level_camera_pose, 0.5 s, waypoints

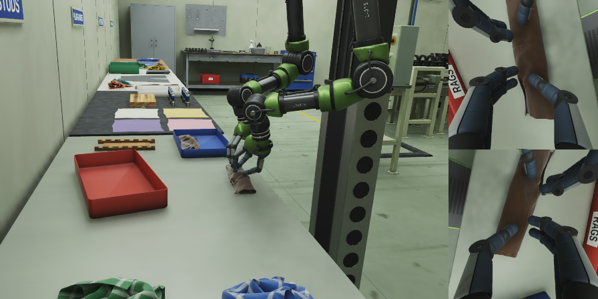R 64 445 1349, -24 86 -45, -73 -47 -50, 17, tips 0 -17 146, 12 16 147, -12 16 147. L 76 445 1260, -41 85 32, 87 47 -15, 17, tips 0 17 145, 12 -16 147, -12 -16 147. Base. Camera 1316, 1 29 96, 100 -4 0
R516611587476586455427453450017t500500500i500500500m500500500 L519611565459585532587547485017t500500500i500500500m500500500 B500500500

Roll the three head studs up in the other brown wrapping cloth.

R524614589476585454427453451017 L527614567459585532587548485017
